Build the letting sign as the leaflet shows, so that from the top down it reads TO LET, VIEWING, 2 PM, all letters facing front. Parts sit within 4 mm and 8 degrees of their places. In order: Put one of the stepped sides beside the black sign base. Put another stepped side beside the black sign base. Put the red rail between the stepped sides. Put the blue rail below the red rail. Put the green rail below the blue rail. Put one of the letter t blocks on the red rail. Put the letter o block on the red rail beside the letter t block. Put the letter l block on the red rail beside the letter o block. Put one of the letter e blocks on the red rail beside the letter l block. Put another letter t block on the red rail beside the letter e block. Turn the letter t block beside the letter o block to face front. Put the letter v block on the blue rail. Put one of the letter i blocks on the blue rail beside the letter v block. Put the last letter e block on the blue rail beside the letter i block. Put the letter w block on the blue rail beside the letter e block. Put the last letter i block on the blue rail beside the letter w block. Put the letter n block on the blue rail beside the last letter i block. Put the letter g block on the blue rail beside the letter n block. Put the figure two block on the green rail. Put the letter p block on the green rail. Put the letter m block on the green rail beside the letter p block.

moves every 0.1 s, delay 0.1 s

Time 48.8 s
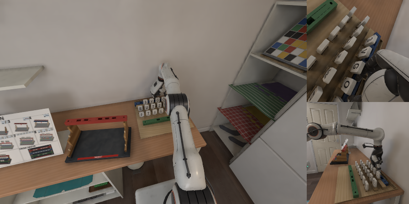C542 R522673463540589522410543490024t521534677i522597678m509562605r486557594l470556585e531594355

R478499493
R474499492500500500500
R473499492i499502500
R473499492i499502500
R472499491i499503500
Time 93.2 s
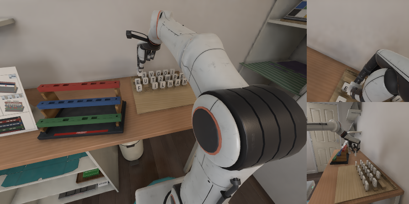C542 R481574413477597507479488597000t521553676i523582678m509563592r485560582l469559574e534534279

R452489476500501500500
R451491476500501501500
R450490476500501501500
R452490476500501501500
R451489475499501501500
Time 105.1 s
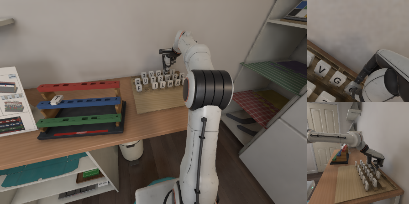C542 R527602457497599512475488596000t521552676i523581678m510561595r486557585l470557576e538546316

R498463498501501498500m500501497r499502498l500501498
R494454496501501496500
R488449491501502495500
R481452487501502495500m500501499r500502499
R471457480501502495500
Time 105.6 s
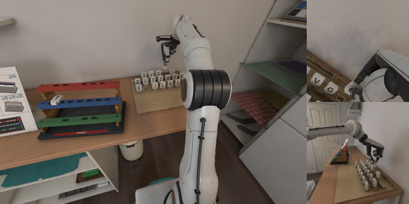C542 R524581455502599513477488596000t521552676i523581678m510562592r486559582l469559574e535545314

R464467475501501495500
R458480471500501496500
R455489469500502496500
R453494468500502496500
R453495468500501497500
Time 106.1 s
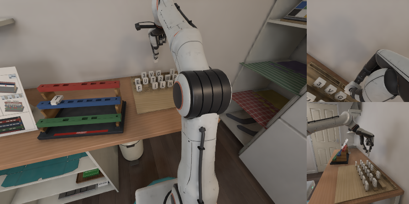C542 R503568441510598515480487597000t521552676i523581678m510563591r486560582l469559574e529539302

R454496468500501498500
R454496468499501498500
R455495468499501499500
R455495468499502500500
R455494468
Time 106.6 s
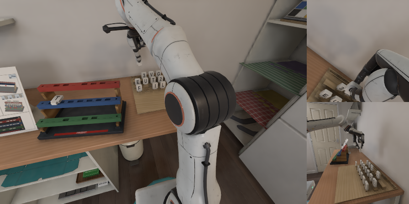C542 R478566424514598515482487598000t521552676i523581678m510563591r486560582l469559574e524537294

R456493469499501500500
R457493469499501501500
R456494469
R455494468498501502500
R456494469498501503500
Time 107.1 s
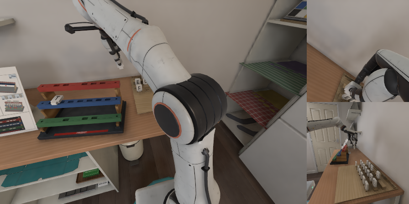C542 R454563407514598515485487598000t521552676i523581678m510563591r486560582l469559574e518538292

R456495470499501503500
R456494469499501503500
R457495469498500504500
R457495469498500505500
R458496470499501505500
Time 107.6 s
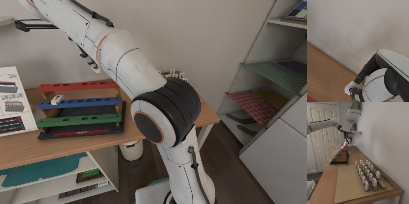C542 R429560390508599513487488598000t521552676i523581678m510563591r486560582l469559574e508541292

R458497470499501505500
R459499470498500505500
R462503472499500504500
R473510480499500503500
R485514488499500503500
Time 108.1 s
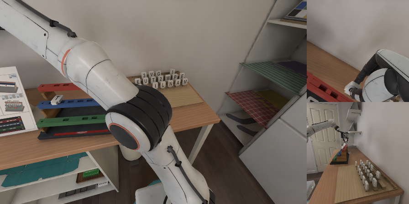C542 R406560374500599512490488599000t521552676i523581678m510563591r486560582l469559574e498545291

R495509495
hold
hold
hold
hold
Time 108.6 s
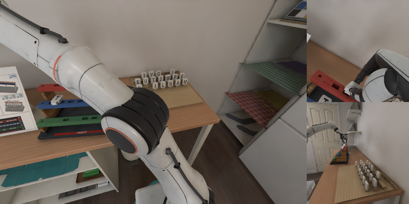C542 R403564372498599511490489599000t521552676i523581678m510563591r486560582l469559574e498544290

hold
R502499500
R503499501
hold
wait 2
R501500499499500500500
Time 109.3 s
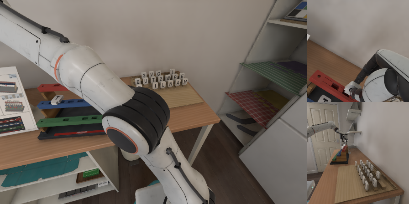C542 R404564373498599511490489599000t521552676i523581678m510563591r486560582l469559574e499544290

R500502498498500500500
R500503499498500500500
R501504499
R501504499
R501504499
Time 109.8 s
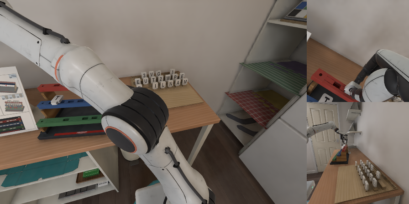C542 R403566372498600509490491599000t521552676i523581678m510563591r486560582l469559574e498544291

R501504499
R502505499
R502503500
hold
R501499500
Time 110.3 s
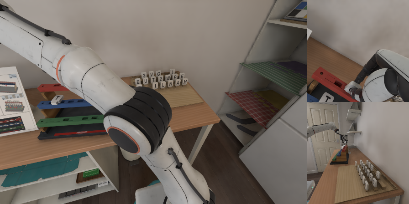C542 R404568372498600509490491599000t522553676i523581678m510563591r486560582l469559574e499544290

hold
hold
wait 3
R501499499t500503499i500497499
R501498499t500499500i500499500
Ri500501500
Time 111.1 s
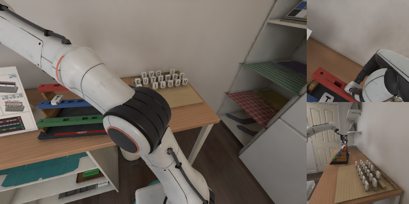C542 R403568372498600509490491599000t521552676i523582678m510563591r486560582l469559574e499544290

Rt500499500i500502500
Rt500498500i500503500
R501497500i499503500
R502489499t500497500m500500502r500499501l500500501
R504480499m499501505r500497504l500500504
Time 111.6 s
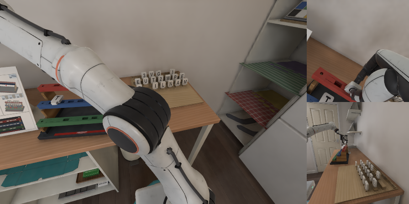C542 R403567372499600509490491599003t521549677i522585678m510563591r486560582l469559574e498544291

R516479504i500501500m499501506r500499504l500499505
R530485511m499498510r500499503l501497507
R542495516500499501500m500497506r500500503
R546506518m500498505r500500503l501498504
R548512520500499500500t500499500m500500503r500500503
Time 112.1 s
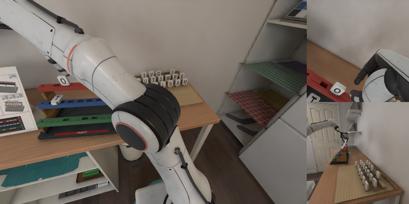C542 R417561377498600509489491599005t521547677i522586678m509561602r486558587l470556582e510539288

R546514520501498500500r500500503l500500502
R547514520m500501502r500500503
R548514520501499500500r500500503
R547514520501499500500l501500501
R547514520501498500500r500499502
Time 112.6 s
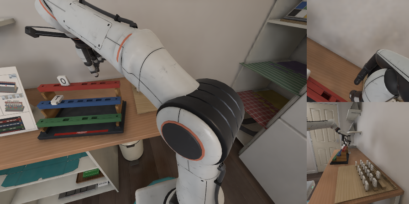C542 R441569389497600509486491599006t521547677i522586678m509562605r486558592l469555584e526534281

R547513520
R547514520501499500500
R547514520501499500500
R547514520501499499500
R547514520501499499500
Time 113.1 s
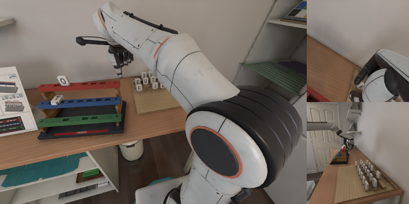C542 R466577400497600509483490598006t521547677i522586678m509562605r486557594l470555585e534533276

R546514520501498500500
R546514520
R546514520501499500500
R547514520502499499500
R547515520502499499500
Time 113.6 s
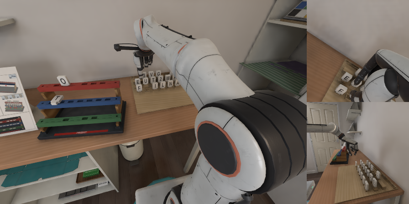C542 R491585412496599510479489597006t521547677i522586678m509562605r486557594l470555585e535533276

R546515520501499500500
R546516520501499500500
R543517519
R539519517501499499500
R529520512
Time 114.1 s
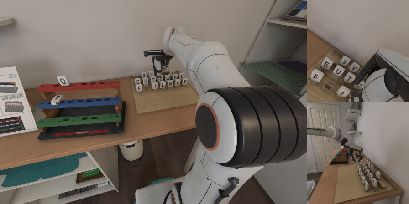C542 R515595423496599511476488596006t521547677i522586678m509562605r486557594l470555585e536534283

R519517507
R508509502
R502503500
hold
R500499499
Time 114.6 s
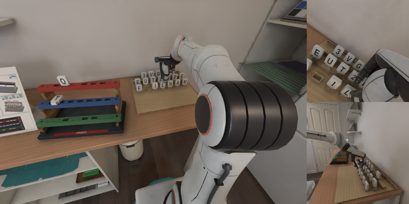C542 R522601426496599512476488596006t521547677i522586678m509562605r486557594l470555585e536534285

hold
hold
R499499499
hold
hold
hold
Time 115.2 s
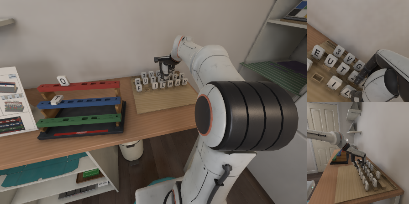C542 R521601426497599512476488596006t521547677i522586678m509562605r486557594l470555585e536534285

R500501500
R500502502500499500500
hold
R500500500
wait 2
R500509499t500503500i500498500
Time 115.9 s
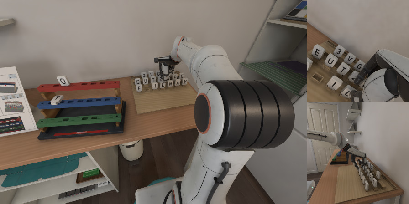C542 R521602427497599512475488596006t521547677i522586678m509562605r486557594l470555585e536534286

R500519499t500505500i500496500
R500519500t500505500i500496500
R501509500t500505500i500495500
R501503499t500505500i500495500
Rt500502499i500498499
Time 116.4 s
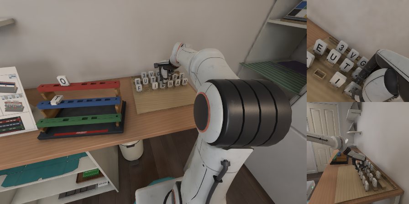C542 R521608427497599512475488596000t521552677i522582679m509562605r486557594l470555585e536535286

Rt501505498i501494498m500500496r500501497l500501497
Rr500500496l501500496
Rt501507498i501493498m500500495r500500496l501501496
Rm500500495r500500496l501501496
Ri501494498r500500496
